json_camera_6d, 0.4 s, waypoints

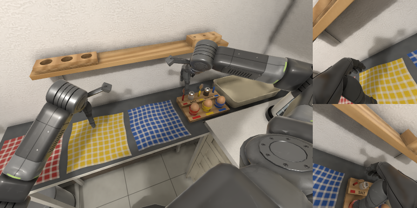R 130 -86 642, 0 70 72, -1 -72 70, 81, tips 15 1 125, 21 96 126, 4 98 126, -13 98 122, -28 99 105. L -270 48 568, 0 70 72, 54 61 -59, 86, tips 15 4 125, 21 -97 126, 4 -98 125, -12 -98 122, -28 -99 105. Base. Head -34 46. Camera 574, 0 -69 -72
{"right": {"position": [0.130, -0.086, 0.642], "rotation": [-1.000, 0.009, -0.006, -0.010, -0.716, 0.698], "gripper": 0.081, "thumb": [0.015, 0.001, 0.125], "index": [0.021, 0.096, 0.126], "middle": [0.004, 0.098, 0.126], "ring": [-0.013, 0.098, 0.122], "little": [-0.028, 0.099, 0.105]}, "left": {"position": [-0.270, 0.048, 0.568], "rotation": [0.844, -0.383, 0.374, 0.536, 0.606, -0.588], "gripper": 0.086, "thumb": [0.015, 0.004, 0.125], "index": [0.021, -0.097, 0.126], "middle": [0.004, -0.098, 0.125], "ring": [-0.012, -0.098, 0.122], "little": [-0.028, -0.099, 0.105]}, "base": [0.000, 0.000, 0.000], "head": [-0.601, 0.800]}

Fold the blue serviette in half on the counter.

{"right": {"position": [0.105, -0.063, 0.635], "rotation": [-0.970, 0.177, -0.169, -0.245, -0.696, 0.676], "gripper": 0.053, "thumb": [0.015, 0.011, 0.125], "index": [0.021, 0.079, 0.126], "middle": [0.004, 0.079, 0.126], "ring": [-0.012, 0.080, 0.122], "little": [-0.028, 0.084, 0.110]}, "left": {"position": [-0.217, 0.047, 0.583], "rotation": [0.915, -0.288, 0.282, 0.403, 0.661, -0.633], "gripper": 0.064, "thumb": [0.015, -0.006, 0.124], "index": [0.021, -0.089, 0.125], "middle": [0.004, -0.087, 0.125], "ring": [-0.012, -0.084, 0.122], "little": [-0.027, -0.086, 0.110]}, "base": [0.000, 0.000, 0.000], "head": [-0.603, 0.797]}
